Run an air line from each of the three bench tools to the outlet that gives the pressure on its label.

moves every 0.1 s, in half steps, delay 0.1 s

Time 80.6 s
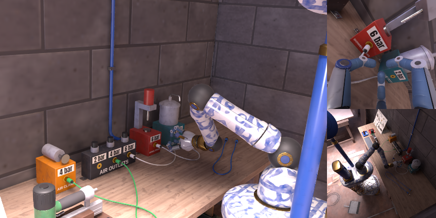C516 R522648651433525569553451569026t500479632i518510632m482510632e538573559

R585484561485532489500e526466511
R581492568485534489500e523476516
R578496568485534489500e523480520
R578498568483534490500e524482523
R578498568482534492500e528484528
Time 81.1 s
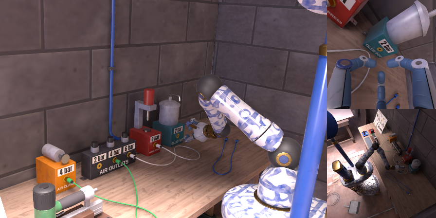C516 R544645668457540581567454559026t500479633i518511632m482510633e545565563

R578498568483534493500e532486532
R578498568482534494500e536486537
R577498570481534493500
R577498570480534495500
R577500570480534498500
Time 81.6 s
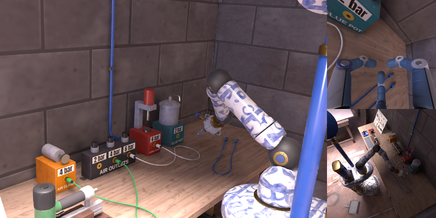C516 R566645686485556581580458543026t500479633i519511632m482510633e555561573

R578500568480534498500
R578502568480534498500
R578504568481534501500
R574518564485532503500
R565540551485528503500
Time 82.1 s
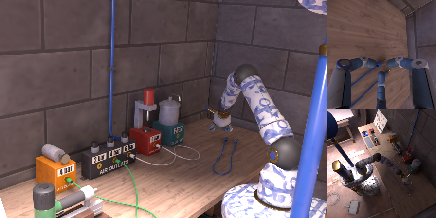C516 R587646704510569572590463523026t500479633i519511632m482510633e583557591

R543558534486522504500
R529562521491516504500
R520554514495510501500
R513540510497506501500
R507520504
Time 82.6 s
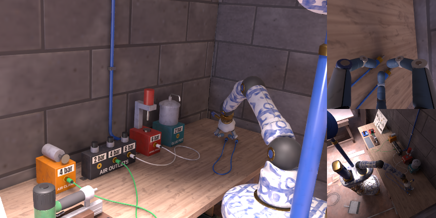C516 R597660712519576562594467512026t500479633i519511632m482510633e594571603

R502506501
R498500499500500500500
R500500500
hold
R502506504
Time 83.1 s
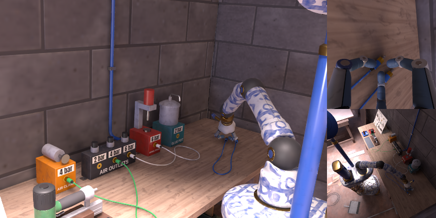C516 R598662712519576562594467511026t500479633i519511632m482510633e594573604

R503514506
R504520505e507516508
R503520502
R500518500
R499514502
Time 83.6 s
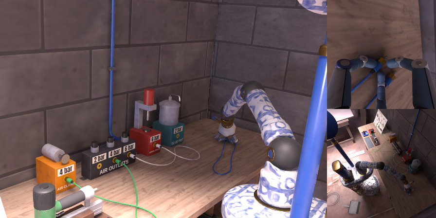C516 R599666713519576562594467511026t500479633i519511632m482510633e595576606

R500508500
R500510500
Rt500504500i496498500m504497500
hold
Rt500504501i496498500
Rt500503501i496497500m504497500
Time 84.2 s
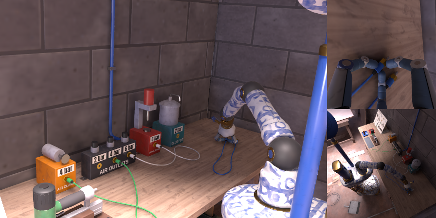C516 R598667713519576562594468511019t500483632i516509632m486509632e595577606

Rt500498500i496497500m499499500
Rt500498500i496498500
Rt500501499i498499498m502498498
Rt500504498i496499497m505497497
R502506501t500504499
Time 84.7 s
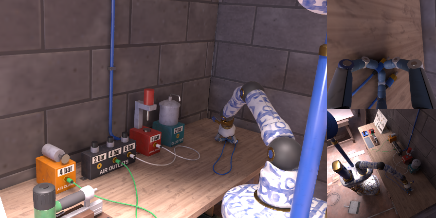C516 R598667713519576562594468511016t500483632i513507632m486509632e595577606

R502500501m504496498
R502492501t500504499i497498499m505495497
R502484501t500504498i497498499
R500476500t500505497i496498498m506494495
R500474500t500506497i496498498m507493495
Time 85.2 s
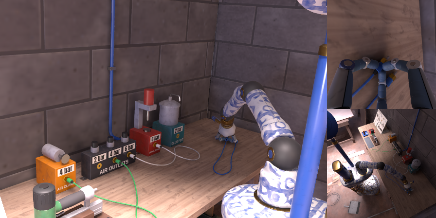C516 R598666713519576562594467511012t500484632i509506630m488509633e595576606

R500472500t500507496m508493494
R500470500i497498499m508492494
R500476500t500508495m509491492
hold
hold
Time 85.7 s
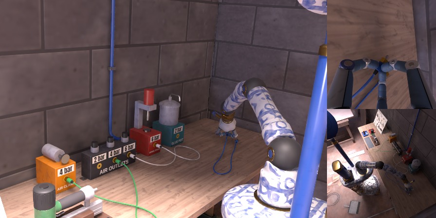C516 R598659713519576562594467511009t500485633i507504628m488509633e596572604

hold
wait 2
R498498496
R486488488500496500500t500508494i499499501m508489492
R473476475503490499500
R458468462503480499500
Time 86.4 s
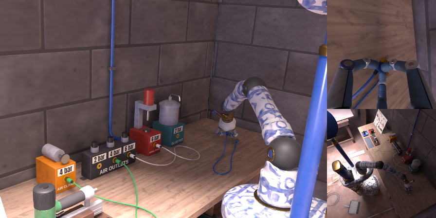C516 R597658712519576562594467512009t500485633i507504628m488509633e596571603

R447466451503474499500
R448476449504468500500t500509493m509489490
R452490451504466500500t500510492i497498498m510488489
R455498453505464499500t500511492i495497498m512487488
R457500454507464500500t500512491i495497497m512487487
